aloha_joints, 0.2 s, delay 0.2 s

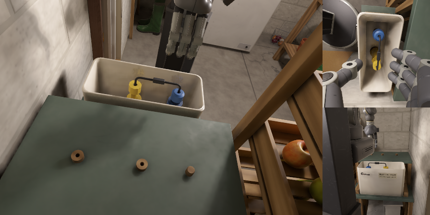R joints -22 16 -13 133 -1 33 -22, 446 72 1062, 5 1 -100, 96 29 5, 59, tips 0 -42 176, 30 41 178, 0 41 178, -30 40 178. Torso joints 907. Camera 980 145 1392, -64 -9 -76, -34 92 17
[-0.390, 0.278, -0.223, 2.327, -0.012, 0.575, -0.382, 0.39, 0.000, -0.042, 0.176, 0.030, 0.041, 0.178, 0.000, 0.041, 0.178, -0.030, 0.040, 0.178, 0.907]

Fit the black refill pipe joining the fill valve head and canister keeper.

done
